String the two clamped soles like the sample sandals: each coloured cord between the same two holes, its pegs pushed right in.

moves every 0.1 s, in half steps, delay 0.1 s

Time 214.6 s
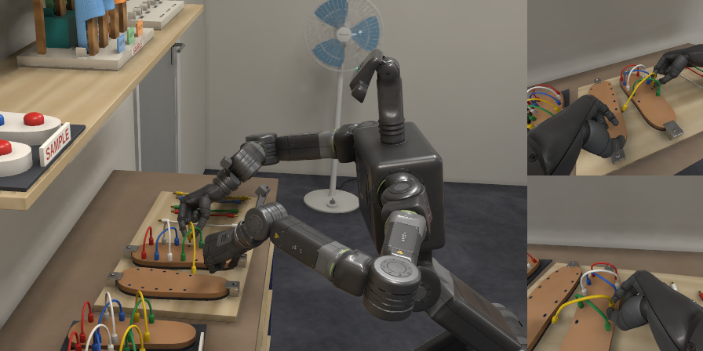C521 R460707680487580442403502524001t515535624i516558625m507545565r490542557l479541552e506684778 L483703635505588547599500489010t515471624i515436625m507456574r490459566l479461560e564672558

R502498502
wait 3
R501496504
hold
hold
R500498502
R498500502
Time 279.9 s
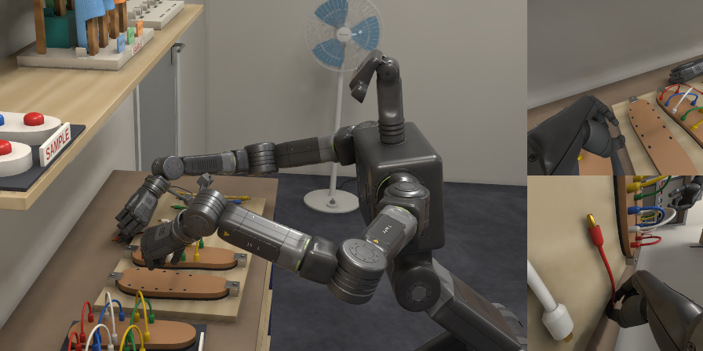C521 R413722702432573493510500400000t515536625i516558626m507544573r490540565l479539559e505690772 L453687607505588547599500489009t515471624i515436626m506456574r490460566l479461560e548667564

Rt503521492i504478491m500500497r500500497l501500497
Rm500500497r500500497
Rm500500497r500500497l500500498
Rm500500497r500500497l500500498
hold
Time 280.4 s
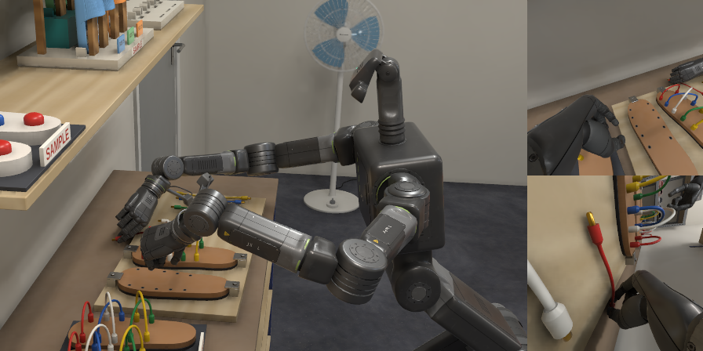C521 R413721702432573493510500400000t514537624i517558626m507544569r490540561l479539555e505690772 L453687607505588547599500489009t515471624i515436626m506456574r490460566l479461560e548667564

Rm500500497r500501497l500501498
R502498502
R506486503497506496500t504521492m500500497l500501498
R510472501491514493500
R512454500487518490500t504514495i502484494m500501498r499501499l500501499
R516446500485522488500t503509497i500489496l500501499
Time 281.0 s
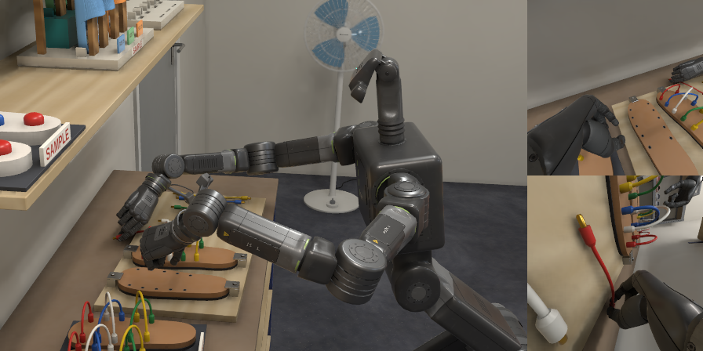C521 R413719703434575494505497400000t515537624i517558626m507544564r491541557l479541552e505689773 L453687607505588547599500489009t515471624i515436626m506456574r490460566l479461560e548667564

R516438498484524486500e498470518
R518440498484526486500r500502499
R517440496482528483500
R517444492482528483500
R515450490482528483500
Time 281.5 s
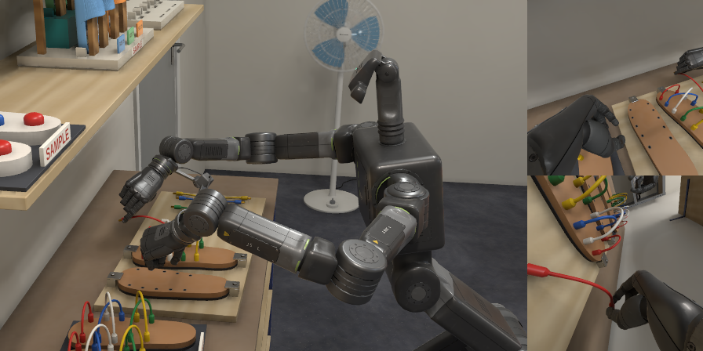C521 R418705702443582497482484403001t516536624i516558626m507545563r490543556l478542551e505682777 L453687607505588547599500489009t515471624i515436626m506456574r490460566l479461560e548667564

R516454486482528485500
R517456480482528485500
R517460478482526483500
R515462478482526483500
R515464478482528483500
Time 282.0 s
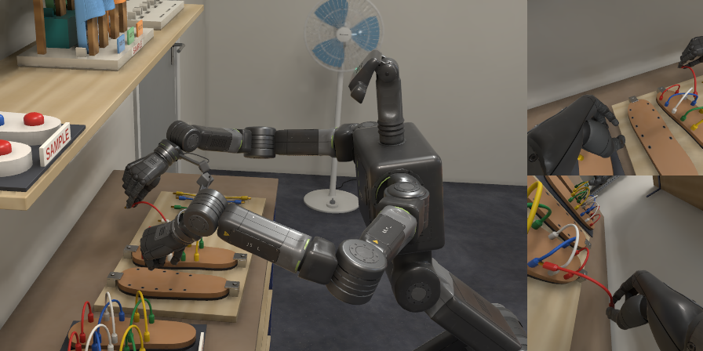C521 R422694697454589496456473414001t516536624i516558626m507545563r490543556l478542551e504678776 L453687607505588547599500489009t515471624i515436626m506456574r490460566l479461560e548667564

R515464478482528485500
R515462478482528485500
R517462478482528483500
R517462478482528483500
R515466478482528485500
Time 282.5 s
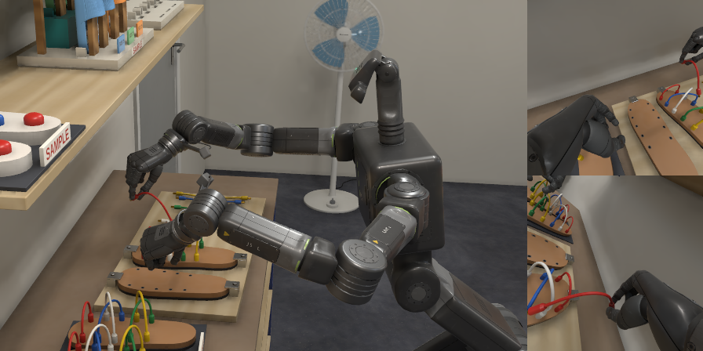C521 R426685691465593491432468433001t516536624i516558626m507545563r490543556l478542551e502675771 L453687607505588547599500489009t515471624i515436626m506456574r490460566l479461560e548667564

R513468476480528485500e492478473
R510474471482526483500e492480467
R507478467482526483500
R504486458482528483500
R502492456482528485500
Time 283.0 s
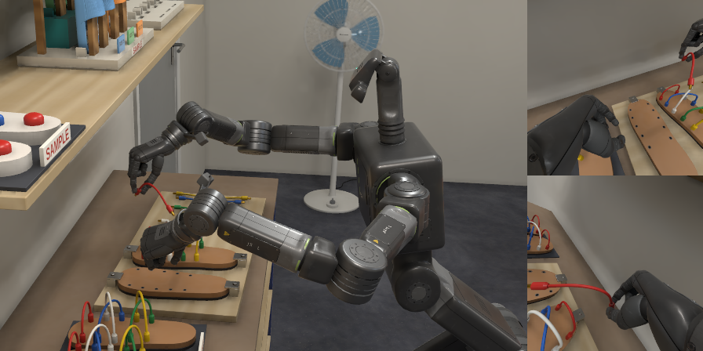C521 R428678682476595482414470458001t516536624i516558626m507545563r490543556l478542551e500670763 L453687607505588547599500489009t515471624i515436626m506456574r490460566l479461560e548667564

R500496454482528485500
R500498452482528485500
R500498452484526486500
R501498450482526485500
R499496451482528483500
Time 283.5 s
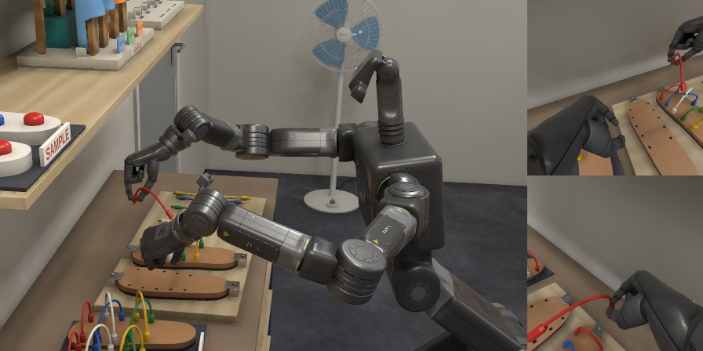C521 R428678669483595472403478485001t516536624i516557626m507545563r490543556l478542551e498669749 L453687607505588547599500489009t515471624i515436626m506456574r490460566l479461560e548667564

R499498451482528483500e506474440
R500500452482526485500e505466446
R502502454484526488500e509468449
R504514458485522488500t500510497e508478453
R507524465487518488500e509488465
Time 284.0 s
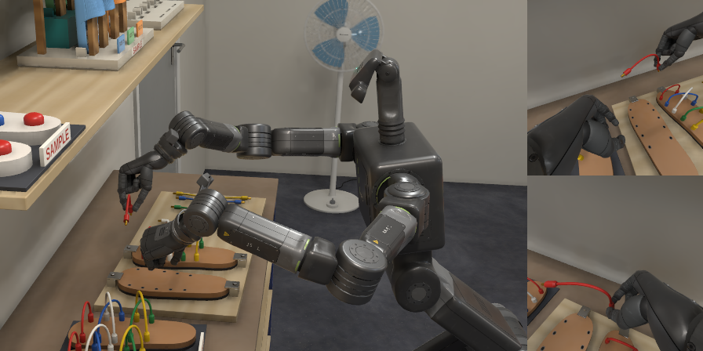C521 R427678655488591460401492512001t516536624i516558626m507545563r490543556l478542551e499663735 L453687607505588547599500489009t515471624i515436626m506456574r490460566l479461560e548667564

R511546475489510490500e502502486
R514558484493504495500e499506504
R517572492496500497500e498512516
R516576498498496500500e496512518
R514574500e496514514
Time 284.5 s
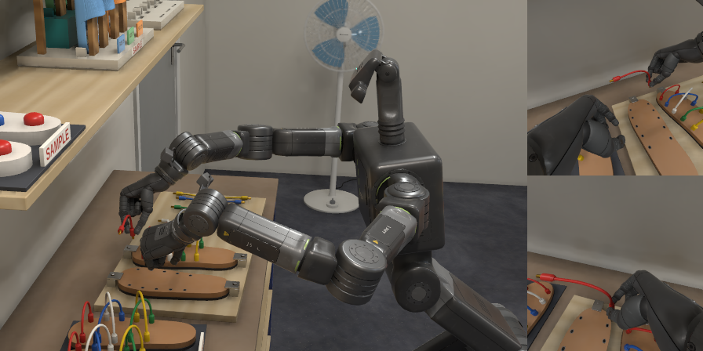C521 R430691648490588454402500521001t515535624i516557626m507545563r490543556l478542551e500663733 L453687607505588547599500489009t515471624i515436626m506456574r490460566l479461560e548667564

R510560501500496500500e497516506
R508544501
R506530503
R504514503
hold
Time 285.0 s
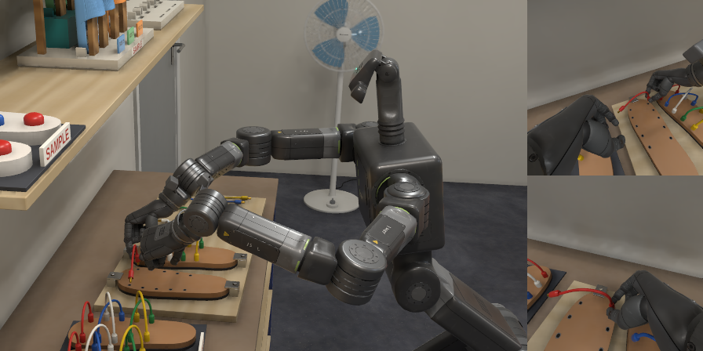C521 R432706648492588454402500518001t515535624i516557626m507545563r490543556l478542551e499667736 L453687607505588547599500489009t515471624i515436626m506456574r490460566l479461560e548667564

hold
hold
hold
hold
R502498502498500500500
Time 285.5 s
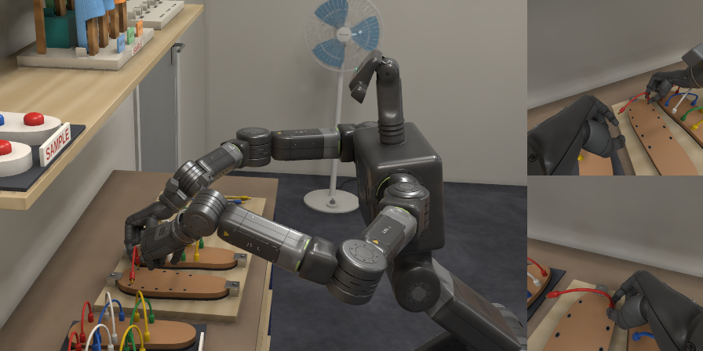C521 R432707648492588454402500518001t515535624i516557626m507545563r490543556l478542551e499667736 L453687607505588547599500489009t515471624i515436626m506456574r490460566l479461560e548667564

hold
hold
R502500502
R502502500
R502506500
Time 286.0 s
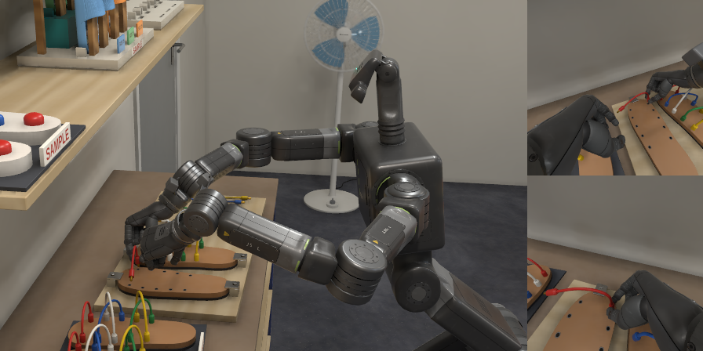C521 R432707648492588453402500518001t515535624i516557626m507545563r490543556l478542551e499668736 L453687607505588547599500489009t515471624i515436626m506456574r490460566l479461560e548667564

R502508502
R502510502
R502510502
Ri502489496
Rt501513496i502486495
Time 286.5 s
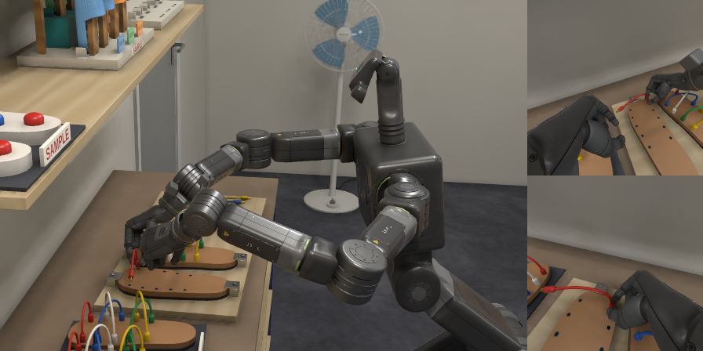C521 R432709648492588454402500518001t515535624i516557626m507545563r490543556l478542551e499669736 L453687607505588547599500489009t515471624i515436626m506456574r490460566l479461560e548667564

Rt501515495i503484494
Rt501517494i503482493
Rt502520493i504480492
Rt502521492i504479491
Rt502522492i502478491
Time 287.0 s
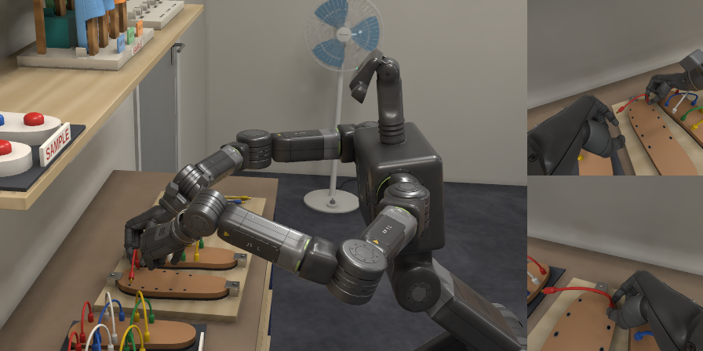C521 R432709648492588454402500518000t515536624i518557626m507545563r490543556l478542550e499669735 L453687607505588547599500489009t515471624i515436626m506456574r490460566l479461560e548667564

R501502504t503527488i499473486
R501502506t505530486i504470484
R503504510
R503506508t505530486
R503510508
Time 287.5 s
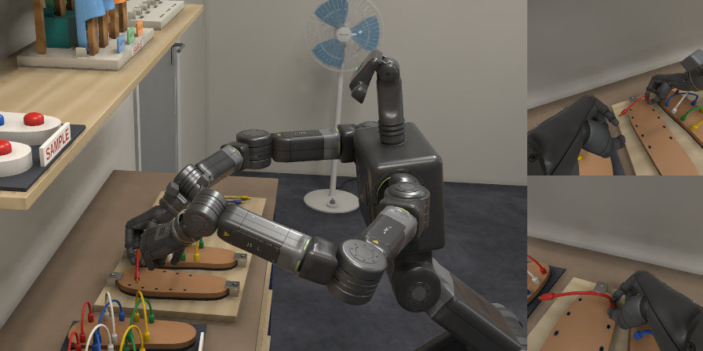C521 R432709648492588454402500518000t514537624i517557626m507545563r490543556l478542551e499669736 L453687607505588547599500489009t515471624i515436626m506456574r490460566l479461560e548667564

R503512506
R503514506
R503516506
R503516506
hold
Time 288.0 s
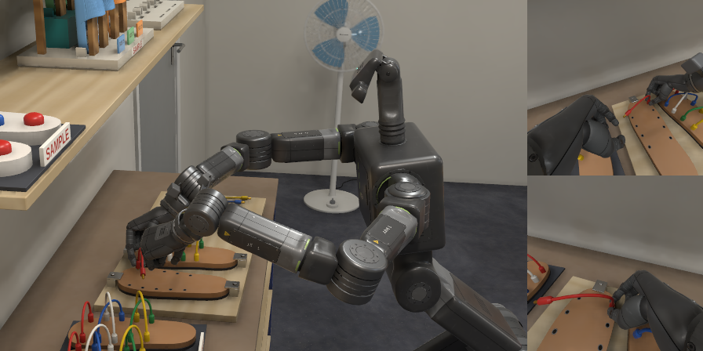C521 R432710648491588454402500518000t514537624i517557626m507545563r490543556l478542550e499670737 L453687607505588547599500489009t515471624i515436626m506456574r490460566l479461560e548667564

R505514507
R505514505
hold
R504514503
R502512502
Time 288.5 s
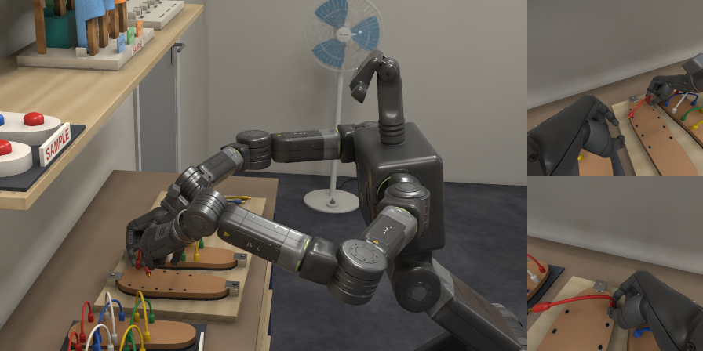C521 R432710648491588454402499518000t514537624i517557626m507545563r490543556l479542550e499670737 L453687607505588547599500489009t515471624i515436626m506456574r490460566l479461560e548667564

R500508502
R499504504
R499504504
hold
hold
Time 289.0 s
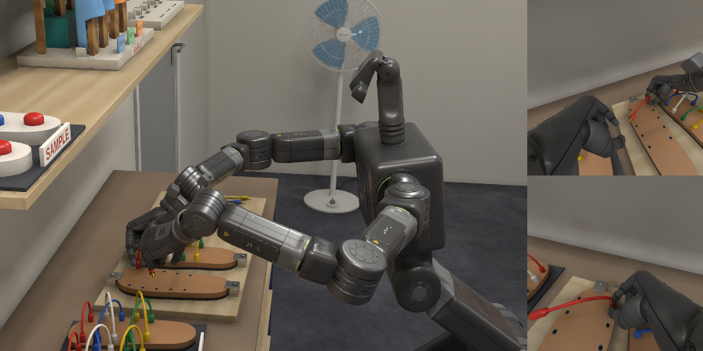C521 R432710648492588454402500518000t513537624i517557626m507545563r490543556l478542550e499670736 L453687607505588547599500489009t515471624i515436626m506456574r490460566l479461560e548667564

hold
hold
hold
Ri505469484
Rt504522491i503477489m500500502r500499502l500500502
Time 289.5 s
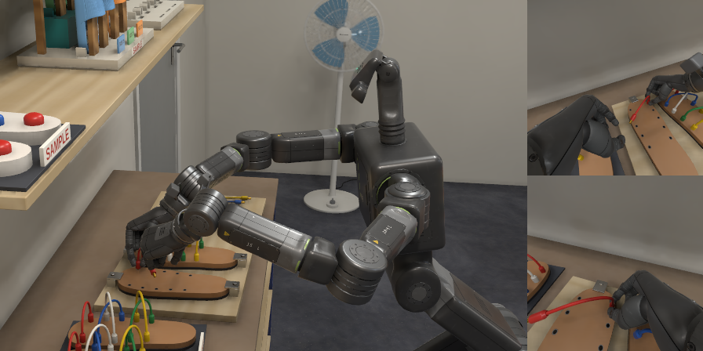C521 R432710648492588454402500518000t513537624i517557626m507545563r490543556l478542550e499670736 L453687607505588547599500489009t515471624i515436626m506456574r490460566l479461560e548667564

Rt502507497i500493496m500499504r500499503l500499503
Rt502496500i499504499m500497508r500498508l501497507
Rt501495501i498505500m500499509r500499505l501498508
Rt502495501i499505500l500499508
R501502504500500498500t501496501r500500502
